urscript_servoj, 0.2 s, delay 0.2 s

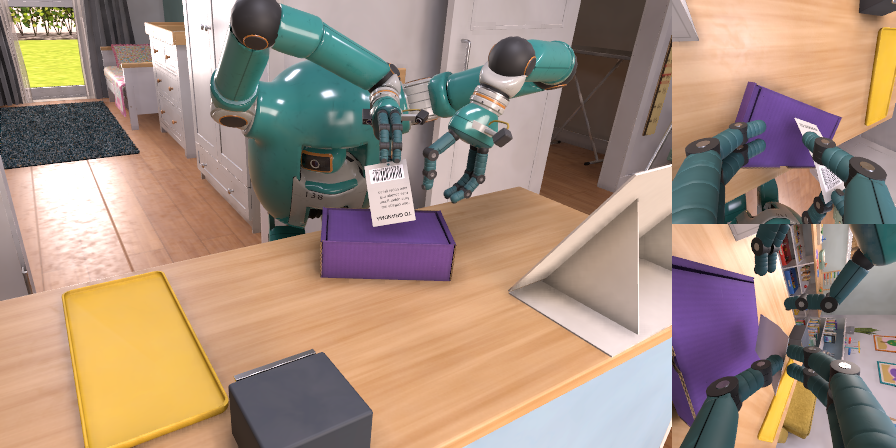R joints 159 31 -93 121 -109 105 -50, 476 30 990, 87 -18 -46, 45 -9 89, 3, tips 0 -10 145, 12 10 147, -12 10 147. L joints 139 73 -87 95 -56 73 -31, 550 104 961, 6 -43 -90, 11 -89 44, 39, tips 0 29 145, 12 -27 146, -12 -28 146. Torso joints 307. Base. Camera 1309 -261 1269, -88 21 -42, 21 98 3
servoj([2.7769, 0.5436, -1.6177, 2.1076, -1.9049, 1.8345, -0.8753]) # right
rq_move(249) # right
set_thumb([0.000, -0.010, 0.145]) # right
set_index([0.012, 0.010, 0.147]) # right
set_middle([-0.012, 0.010, 0.147]) # right
servoj([2.4281, 1.2690, -1.5115, 1.6634, -0.9743, 1.2690, -0.5497]) # left
rq_move(176) # left
set_thumb([0.000, 0.029, 0.145]) # left
set_index([0.012, -0.027, 0.146]) # left
set_middle([-0.012, -0.028, 0.146]) # left
set_torso([0.307])
set_base([0.000, 0.000, 0.0000])

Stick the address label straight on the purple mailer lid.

servoj([2.7778, 0.5174, -1.6481, 2.0784, -1.9071, 1.8290, -0.9793]) # right
rq_move(245) # right
set_thumb([0.000, -0.011, 0.145]) # right
rq_move(175) # left
set_middle([-0.012, -0.027, 0.146]) # left
